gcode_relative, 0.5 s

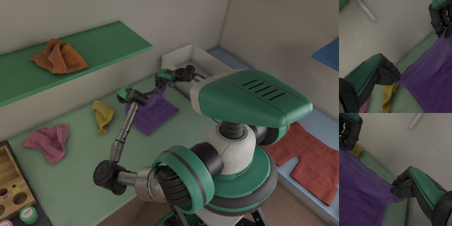R 612 -176 130, 28 7 -96, 94 21 28, 0, tips 16 38 125, 21 52 126, 4 52 126, -13 47 121, -27 49 110. L 610 18 130, 27 -6 -96, -94 19 -28, 0, tips 13 -38 125, 20 -52 126, 3 -49 127, -13 -47 121, -28 -49 109. Base. Camera -160 515 1015, 48 -50 -72, -65 -76 9

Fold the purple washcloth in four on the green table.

T1 G91 G1 X-25.6 Y-5.2 Z-10.9 A2.2 B-9.6 C1.2 S0.0
T2 G91 G1 X-34.2 Y-4.9 Z-10.3 A-2.3 B-9.5 C2.3 S0.0
